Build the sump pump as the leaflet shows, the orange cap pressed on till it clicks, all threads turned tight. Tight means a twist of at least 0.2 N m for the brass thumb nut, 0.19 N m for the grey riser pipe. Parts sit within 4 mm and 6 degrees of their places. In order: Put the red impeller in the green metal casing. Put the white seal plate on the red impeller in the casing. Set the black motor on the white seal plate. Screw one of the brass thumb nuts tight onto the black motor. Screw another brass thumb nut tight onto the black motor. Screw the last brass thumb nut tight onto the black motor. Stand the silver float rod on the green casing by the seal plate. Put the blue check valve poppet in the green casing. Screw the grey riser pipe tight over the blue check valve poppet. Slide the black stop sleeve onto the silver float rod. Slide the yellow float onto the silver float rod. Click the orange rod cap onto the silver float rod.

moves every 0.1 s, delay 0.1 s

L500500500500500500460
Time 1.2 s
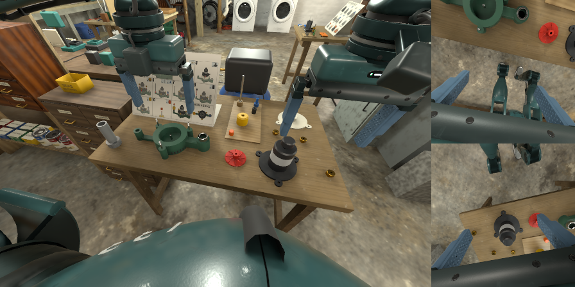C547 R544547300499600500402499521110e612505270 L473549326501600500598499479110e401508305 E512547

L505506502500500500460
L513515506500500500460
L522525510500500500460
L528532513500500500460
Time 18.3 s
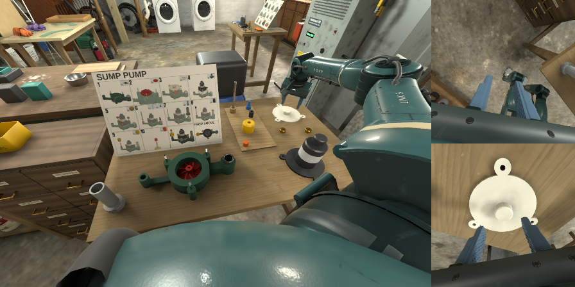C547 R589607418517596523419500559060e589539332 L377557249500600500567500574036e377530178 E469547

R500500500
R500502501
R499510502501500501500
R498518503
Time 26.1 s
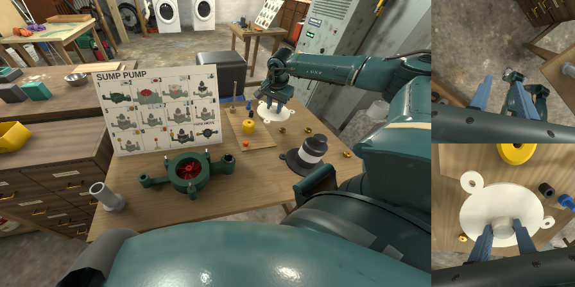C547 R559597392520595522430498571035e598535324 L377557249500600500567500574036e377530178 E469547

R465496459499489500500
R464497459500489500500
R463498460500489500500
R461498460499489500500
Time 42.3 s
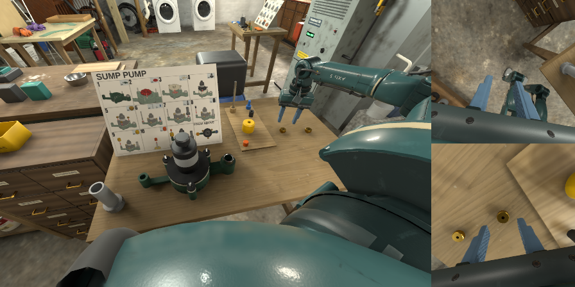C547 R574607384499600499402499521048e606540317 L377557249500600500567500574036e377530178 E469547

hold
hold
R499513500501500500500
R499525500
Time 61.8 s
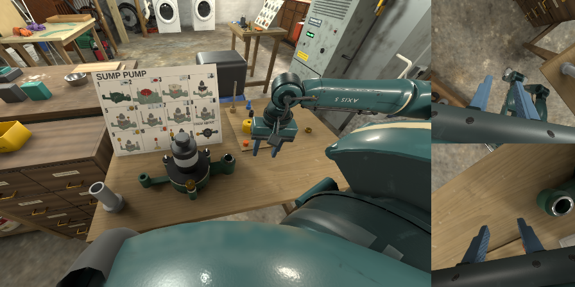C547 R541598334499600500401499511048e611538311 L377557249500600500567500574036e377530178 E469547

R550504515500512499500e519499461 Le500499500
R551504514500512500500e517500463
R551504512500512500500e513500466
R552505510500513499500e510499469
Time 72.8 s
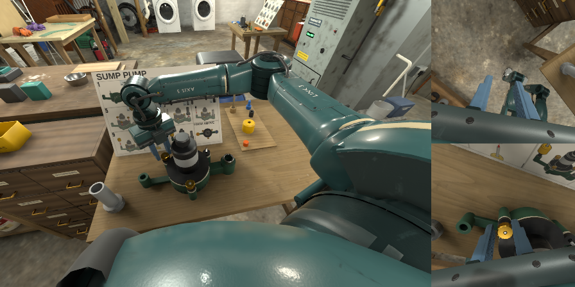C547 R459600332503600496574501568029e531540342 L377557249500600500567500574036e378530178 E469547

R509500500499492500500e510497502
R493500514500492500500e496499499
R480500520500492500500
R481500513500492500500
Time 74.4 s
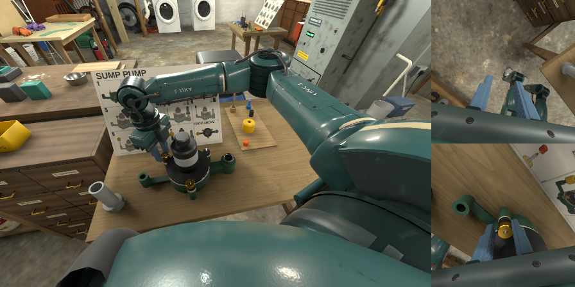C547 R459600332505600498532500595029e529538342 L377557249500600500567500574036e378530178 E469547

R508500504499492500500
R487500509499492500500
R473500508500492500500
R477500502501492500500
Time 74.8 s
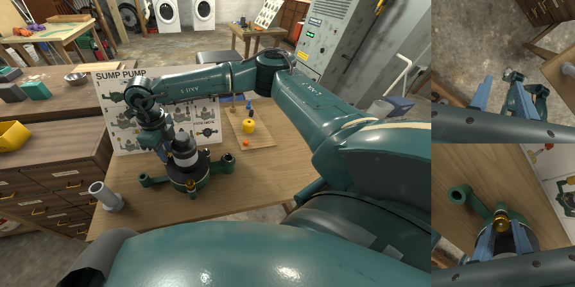C547 R459600333505600498520501598029e532538343 L377556249500600500567500574036e377530178 E469547

R492500495501492500500
R514500493500492500500
R528500496500492500500
R523500501499492500500
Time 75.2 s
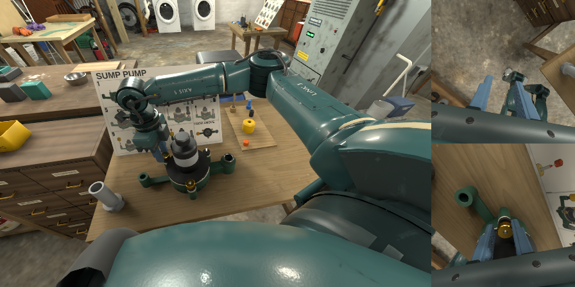C547 R459600332505600500508500600029e529538342 L377557249500600500567500574036e378530178 E469547

R507500506499491500500
R486500507500491500500
R473499502500492500500
R478499496501492500500
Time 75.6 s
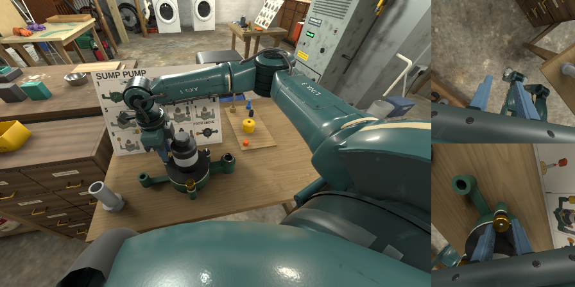C547 R459600333505600499495501600029e532538343 L377556249500600500567500574036e377530178 E469547

R493499493501492501500
R515500496500492501500
R528500503500492500500
R522500507499492499500
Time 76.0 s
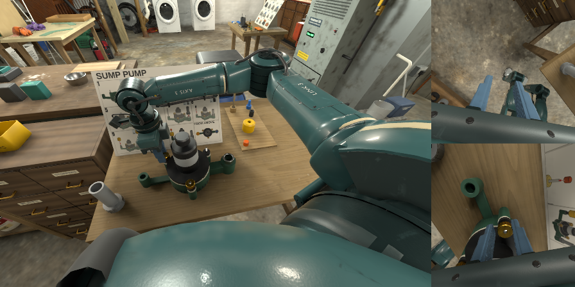C547 R459600332504600501483499598029e530538342 L377557249500600500567500574036e378530178 E469547

R505500508499492500500
R484500502500492500500
R472500493500492500500
R479500490501492500500
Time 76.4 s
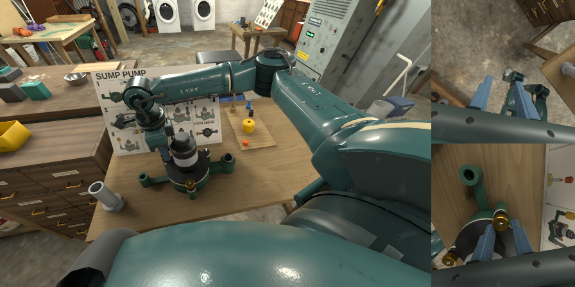C547 R459600333505600501470500595029e532538343 L377556249500600500567500574036e377530178 E469547

R496500492501492500500
R516500500500492500500e515495504
R526500510500492500500
R520501512500492500500
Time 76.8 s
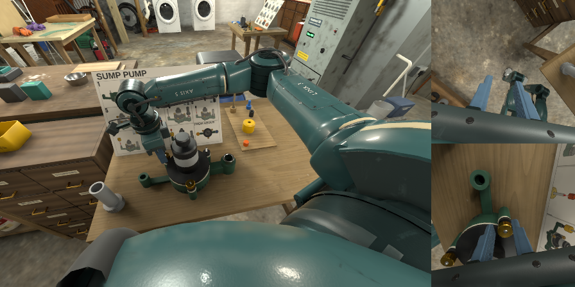C547 R459600332504600502459499591029e530538342 L377557249500600500567500574036e378530178 E469547

R505501509499492500500
R492500500498495503500
R488500493497498505500
R491499493498500504500
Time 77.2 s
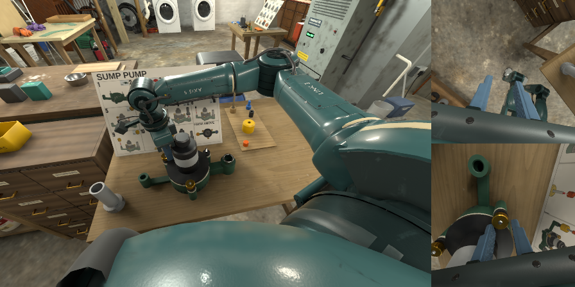C547 R461601334501600501451500587028e534538343 L377557249500600500567500574036e378530178 E469547

hold
R499500499
hold
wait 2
R502500501
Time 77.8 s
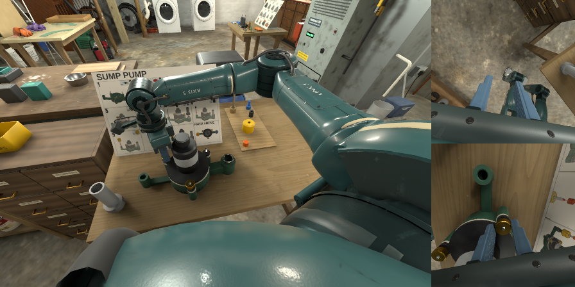C547 R459600332499600500451500587028e534539343 L377557249500600500567500574036e378530178 E469547

R509500502501500498500
R514500504503500495500
R509500507
R499500506501500498500
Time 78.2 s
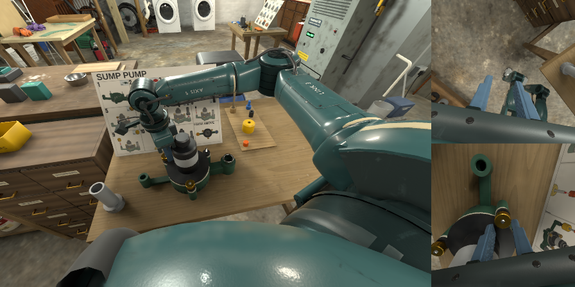C547 R462601333503600502451499587028e535538343 L377557249500600500567500574036e378530178 E469547

R485500500
R475500489
R480500486
R495499491
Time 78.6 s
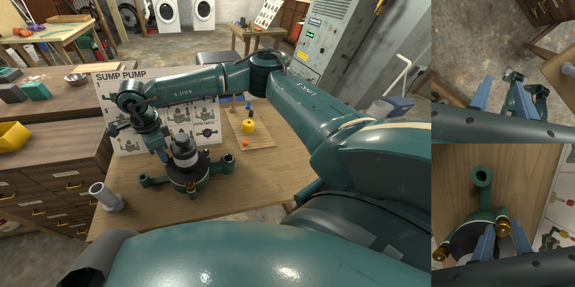C547 R456601331504600503451500587028e529538342 L377557249500600500567500574036e377530178 E469547

R516500502
R526500512
R519501513
R503501508
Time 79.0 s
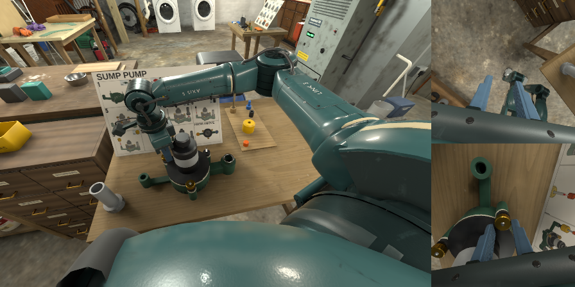C547 R462600333503600503451499587028e533538342 L377557249500600500567500574036e378530178 E469547

R485500499
R475500488
R481499487
R496499491
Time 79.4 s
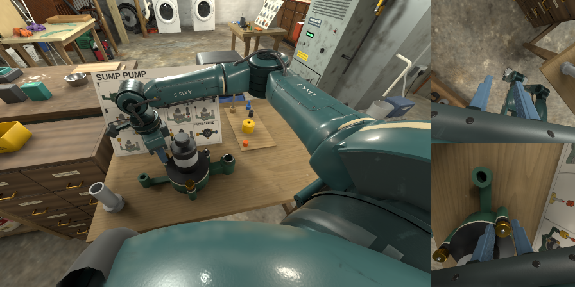C547 R456601331504600503451500587028e529539342 L377557249500600500567500574036e377530178 E469547

R516500502
R526501512
R519501513
R503500508
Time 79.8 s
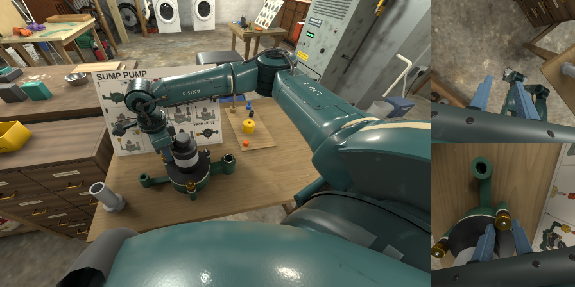C547 R462600333503600503451499587028e533538343 L377557249500600500567500574036e378530178 E469547

R485500500
R475500489
R481500487
R496499491
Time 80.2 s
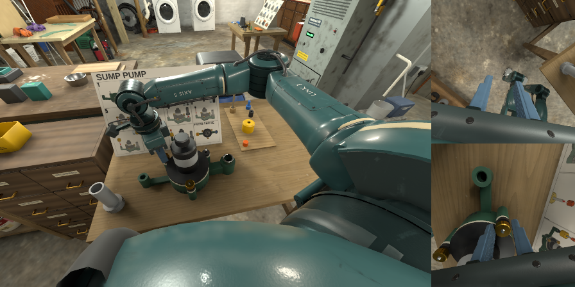C547 R456600331504600503451500587028e529539342 L377557249500600500567500574036e377530178 E469547

R516500501
R526500512
R520501513
R505500509499500499500
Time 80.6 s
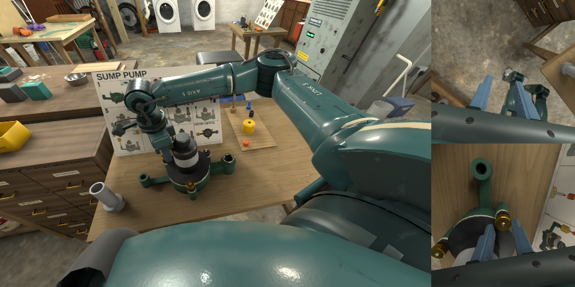C547 R462600333503600503451499587028e533539342 L377557249500600500567500574036e378530178 E469547

R493500501498500502500
R489500493496500505500
R490500491
R495500496499500502500
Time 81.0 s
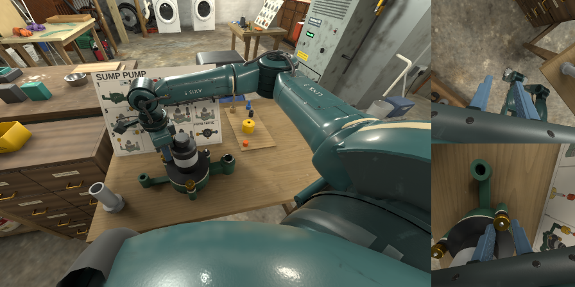C547 R459600333499600500451500587028e534540343 L377557249500600500567500574036e377530178 E469547

R499500499
R500500500500500500487
R500500500
hold
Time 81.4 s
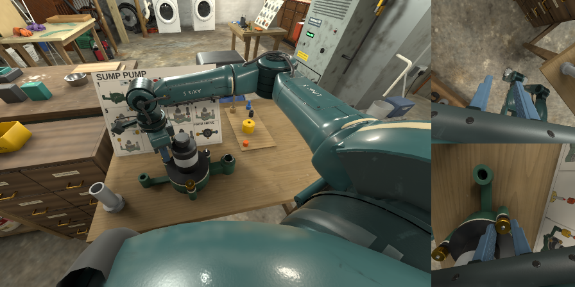C547 R459600332499600500451500587025e534540343 L377557249500600500567500574036e377530178 E469547

hold
R500500500500502500500
R500500500500517500500e499497500
R500500500500533500500
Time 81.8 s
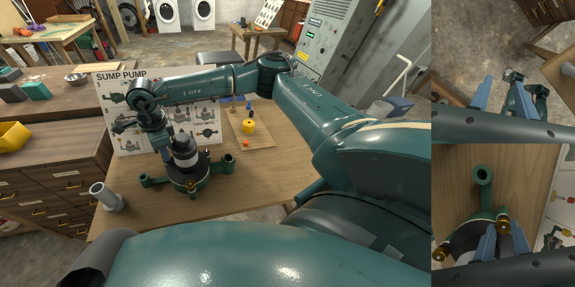C547 R459600332499600500454500589025e534540343 L377557249500600500567500574036e378530178 E469547

R500500500500541500500
R500500500500540501500
R500500500500525501500
R500500500500509500500
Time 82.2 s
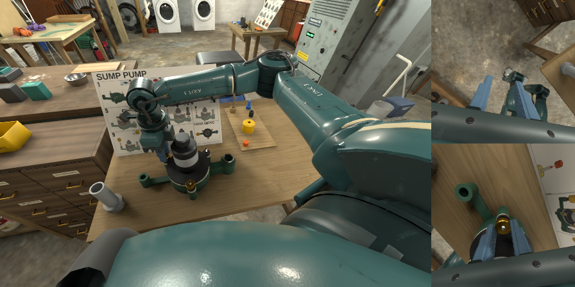C547 R459600332498600500508500600025e534539343 L377557249500600500567500574036e378530178 E469547

hold
hold
R500500500500521500500
R500500500500539500500
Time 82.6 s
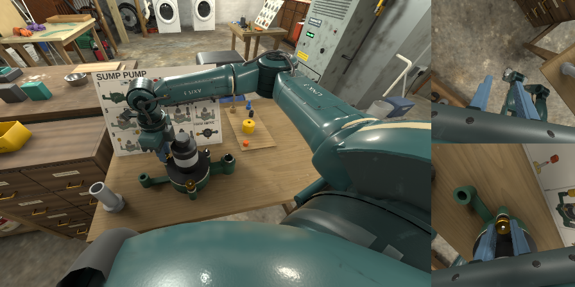C547 R459600332499600500515500599024e534539343 L377557249500600500567500574036e378530178 E469547

R500500500500529500500
R500500500500512500500
hold
hold
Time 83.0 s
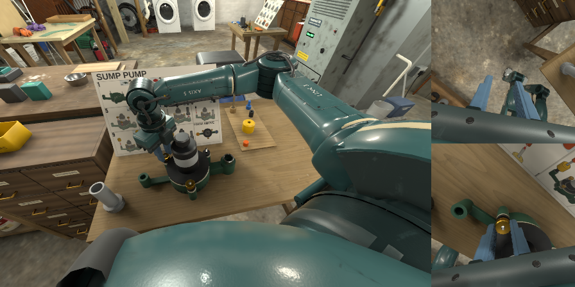C547 R459600332499600500547501588024e534540343 L377557249500600500567500574036e378530178 E469547

R500500500500501500516
hold
hold
hold
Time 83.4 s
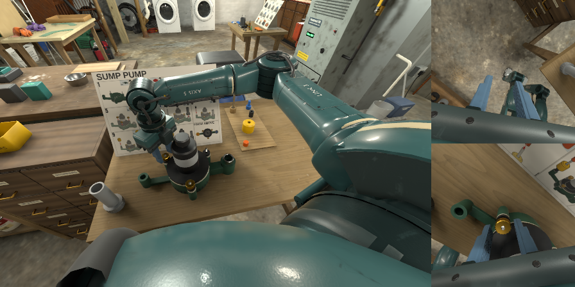C547 R459600332499600500547501588040e534540343 L377557249500600500567500574036e378530178 E469547

R500498500
R501486501
R503474505500501500508
R512475519500505500500
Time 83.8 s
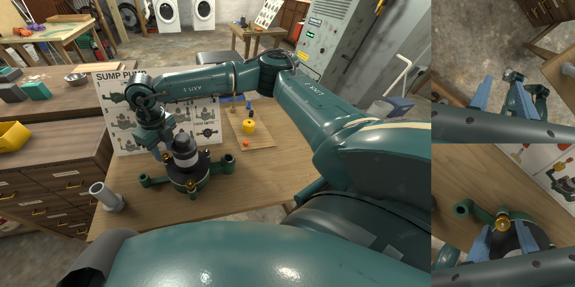C547 R459596332498600500548501588040e534539343 L377557249500600500567500574036e378530178 E469547

R522483533499510500500e523488502
R529492542500513500500e530492502
R531497544500513500500
R535500542500513499500
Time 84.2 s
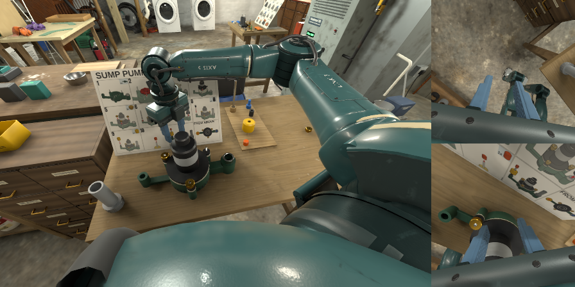C547 R469589347498600500560501580048e543534344 L377556249500600500567500574036e378530178 E469547

R539502538500514499500
R544500532500514500500
R548500527500514500500
R551500520500514500500
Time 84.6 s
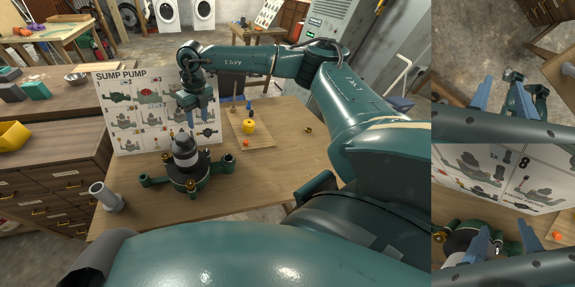C547 R487590363498600500575501566048e558534343 L377557249500600500567500574036e378530178 E469547

R553500514500514499500
R554500510500513499500
R554500509500513500500
R554500509500513500500
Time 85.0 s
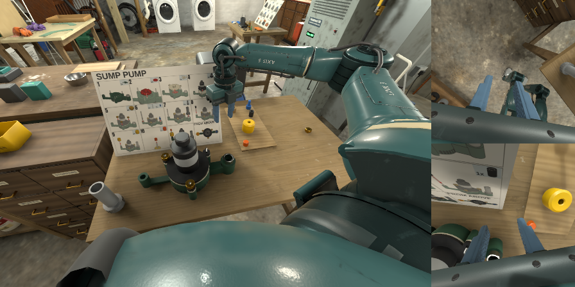C547 R509590369499600500587501549048e576535338 L377557249500600500567500574036e377530178 E469547

R555500509500513499500
R554500508499513499500e533498478
R554500509499513500500
R554500509500513500500
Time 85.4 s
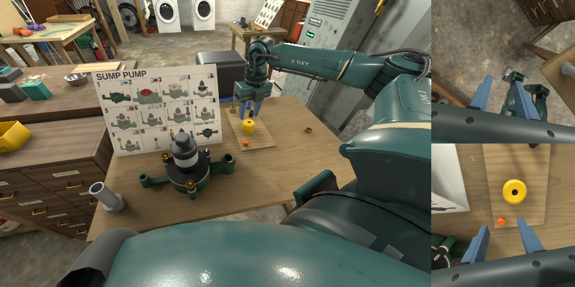C547 R533590373499600500595501531048e592536329 L377557249500600500567500574036e378530178 E469547

R555501509500513499500
R555500509500513499500
R555500509500513500500
R555500509500513500500
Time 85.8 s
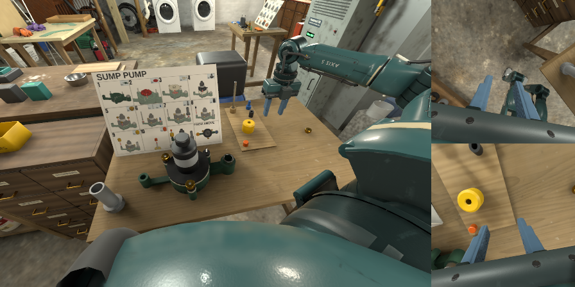C547 R557590377499600500599501512048e603537320 L377557249500600500567500574036e378530178 E469547

R555500509500514499500
R555500509500513499500
R554501508500513500500
R553505508500514500500
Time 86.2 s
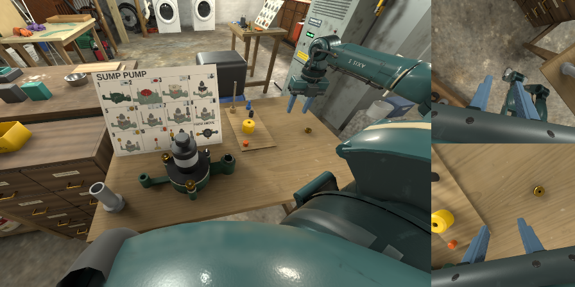C547 R578590381499600500600501494048e610538312 L377557249500600500567500574036e378530178 E469547

R551512508500515499500
R540525507500516499500
R529537505500516499500
R515537503500512499500
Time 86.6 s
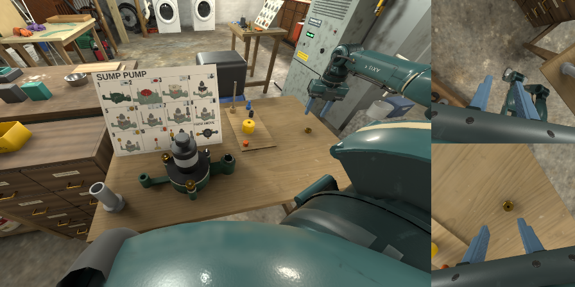C547 R600598384499600499595501469048e611538310 L377557249500600500567500574036e378530178 E469547

R505528501500508500500
R501515500
hold
hold
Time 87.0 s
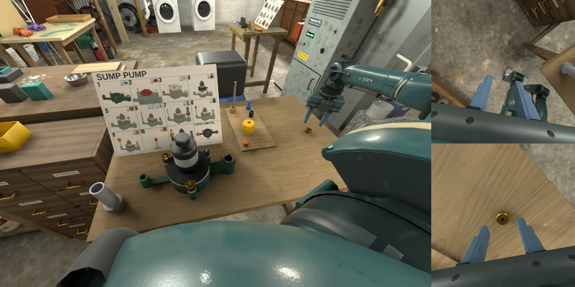C547 R603609385499600499591501459048e610539312 L377557249500600500567500574036e378530178 E469547

R499500500
R499501500
R499509499
R498516499501501499500
R498519499
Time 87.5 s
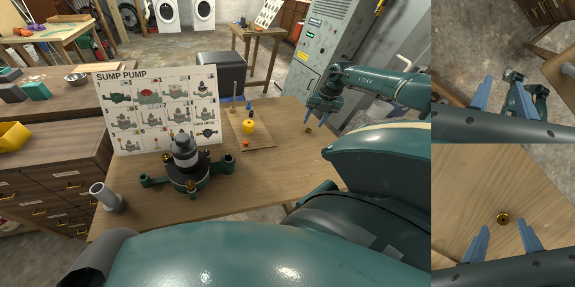C547 R603610385499600499592501460048e610539312 L377557249500600500567500574036e378530178 E469547

R499517499
R500513500
R500509500
R500505500
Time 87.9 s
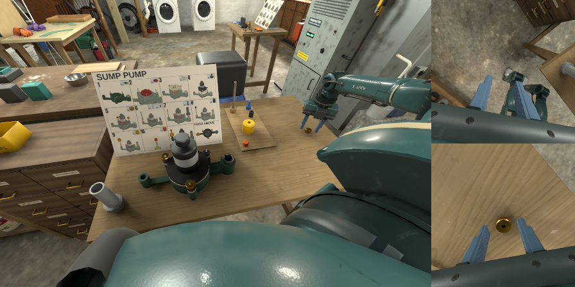C547 R602617384500600500591500459048e609540313 L377557249500600500567500574036e378530178 E469547

hold
hold
R500500500500500500460
R500500500500500500460
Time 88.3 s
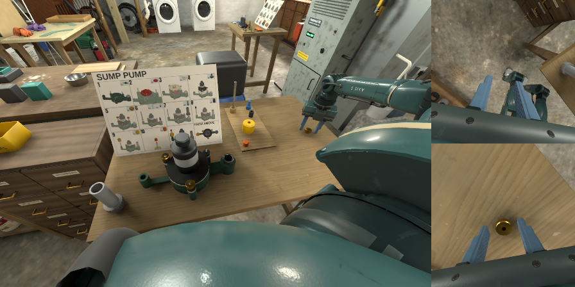C547 R602618384499600500591501459048e609540313 L377557249500600500567500574036e378530178 E469547

R500500500500500500460
R500500500500500500465
hold
hold
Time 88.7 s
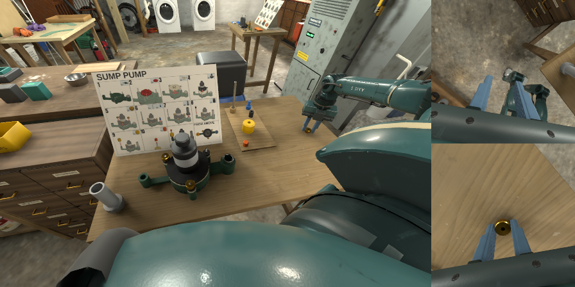C547 R602618384499600500591501459025e609540313 L377557249500600500567500574036e378530178 E469547

R500499500
R500493500
R500486500
R500484500
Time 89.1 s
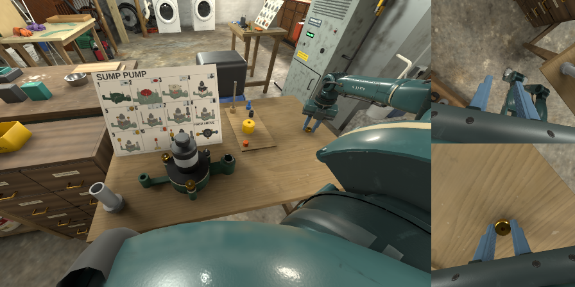C547 R602616384500600500591501459025e609540313 L377557249500600500567500574036e378530178 E469547

R500486500
R500492500
hold
hold
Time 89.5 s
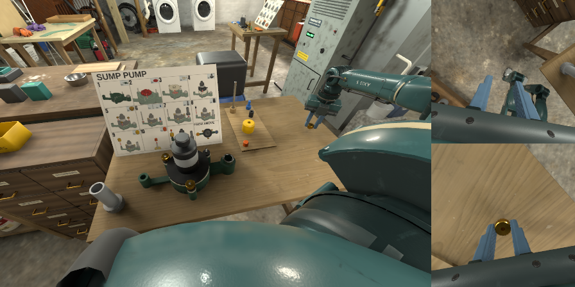C547 R602612384500600500591501459025e610540311 L377557249500600500567500574036e378530178 E469547

R486497495
R471494489500501500500
R460491484500502500500
R452490481499503500500
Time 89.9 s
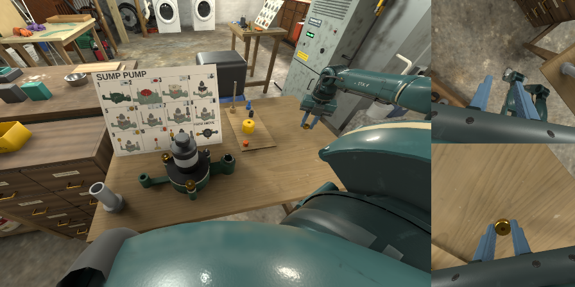C547 R594610381500600501591501458025e611539310 L377557249500600500567500574036e378530178 E469547

R450490480
R449490480500502501500
R448489480500503501500
R448489479
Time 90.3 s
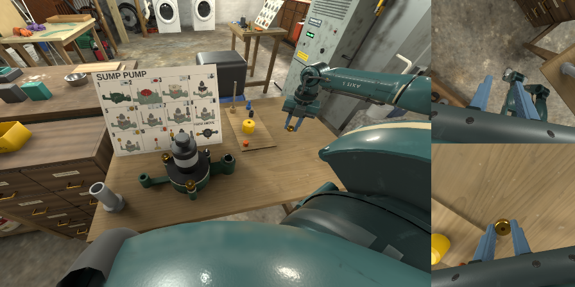C547 R572606372499600500589501454025e612539309 L377557249500600500567500574036e378530178 E469547

R448489480499502500500
R449490480499503500500
R449489480500503501500
R449489479500502501500
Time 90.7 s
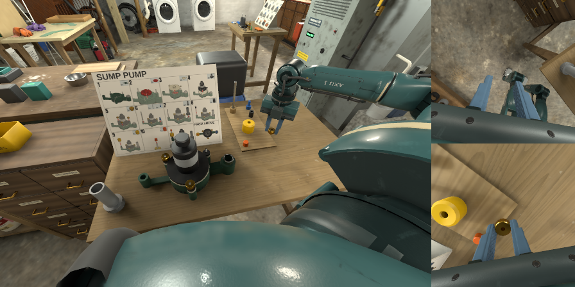C547 R550601363500600500587500451025e608539314 L377557249500600500567500574036e378530178 E469547

R448489480500502500500e478499524 Le500501500
R448489480500503500500
R448489480500503500500
R449490479
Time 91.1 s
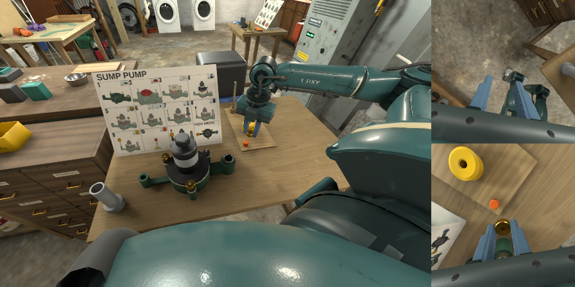C547 R528596354500600500585500448025e599540324 L377557249500600500567500574036e377530178 E469547

R449489480500502501500
R449489480500503501500e461497524
R449489480500503500500e457494523
R452491481500502500500
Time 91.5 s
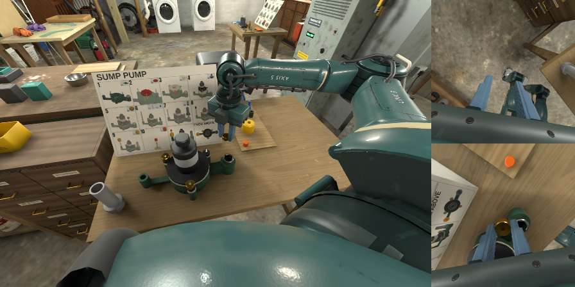C547 R505592345499600500583501445025e583540335 L377557249500600500567500574036e377530178 E469547

R464499486499502501500
R477505491
R489505496500501501500
hold
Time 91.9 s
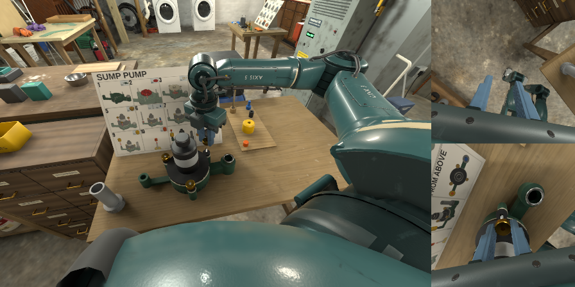C547 R492591340499600499582501443025e568539341 L377557249500600500567500574036e377530178 E469547

hold
hold
R501506500500500499500
R501511501
R501512501
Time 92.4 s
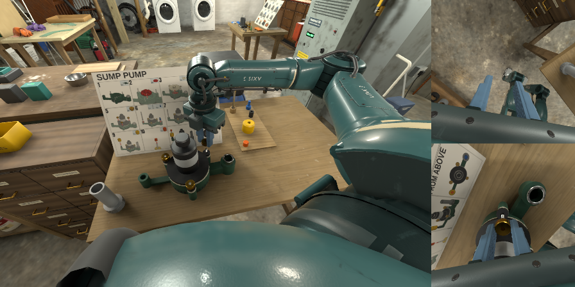C547 R492592339499600499582501443025e567540341 L377557249500600500567500574036e377530178 E469547

R501509501
R500508500
R500507500
R500508500
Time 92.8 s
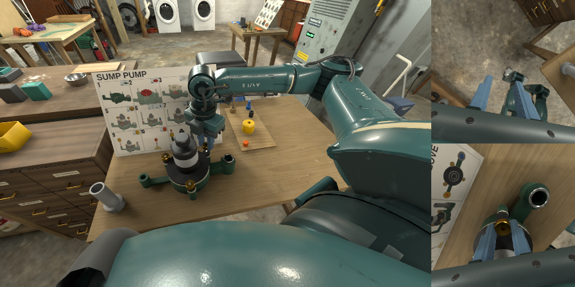C547 R492597340499600499582500443025e567542341 L377557249500600500567500574036e377530178 E469547

R500508500
R500507500
R500506500
R500504500
